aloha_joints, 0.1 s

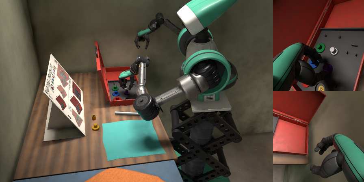R joints -23 57 60 137 67 -93 25, 361 -418 205, 0 -1 -100, 98 -18 0, 36, tips 15 21 125, 24 72 126, 6 72 125, -10 40 66, -21 40 59. L joints 66 14 -75 110 29 -87 58, 430 -110 62, 0 1 -100, -91 42 0, 21, tips 14 -28 124, 24 -63 126, 6 -65 125, -10 -42 57, -22 -41 52. Torso joints 220. Base. Camera 291 1181 810, 5 -86 -51, -100 -8 3
[1.144, 0.251, -1.303, 1.924, 0.501, -1.520, 1.020, 0.22, 0.014, -0.028, 0.124, 0.024, -0.063, 0.126, 0.006, -0.065, 0.125, -0.010, -0.042, 0.057, -0.022, -0.041, 0.052, -0.402, 0.998, 1.048, 2.388, 1.178, -1.619, 0.437, 0.37, 0.015, 0.021, 0.125, 0.024, 0.072, 0.126, 0.006, 0.072, 0.125, -0.010, 0.040, 0.066, -0.021, 0.040, 0.059, 0.220, 0.000, 0.000, 0.000]

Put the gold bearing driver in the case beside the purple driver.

[1.151, 0.375, -1.250, 2.026, 0.557, -1.533, 0.998, 0.32, 0.015, -0.022, 0.124, 0.024, -0.071, 0.125, 0.006, -0.072, 0.125, -0.010, -0.040, 0.063, -0.021, -0.039, 0.058, -0.402, 0.999, 1.048, 2.389, 1.178, -1.619, 0.440, 0.37, 0.015, 0.021, 0.125, 0.024, 0.072, 0.126, 0.006, 0.072, 0.125, -0.010, 0.040, 0.065, -0.021, 0.040, 0.059, 0.220, 0.000, 0.000, 0.000]
